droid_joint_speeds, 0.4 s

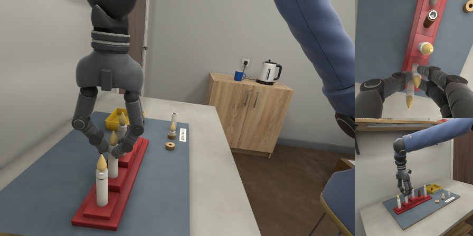R joints 135 3 -130 79 -64 51 -26, 841 47 977, 0 1 -100, -99 -13 0, 6, tips 0 -14 176, 15 15 178, -15 14 177. Torso joints 404. Camera 738 411 1198, -5 -92 -38, -99 1 12

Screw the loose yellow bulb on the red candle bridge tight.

[-0.12, 0.08, 0.23, -0.04, -0.29, -0.16, 1.20, 1.00, 0.000, 0.003, -0.001, 0.000, -0.002, -0.001, 0.000, 0.000, 0.000, -0.001]
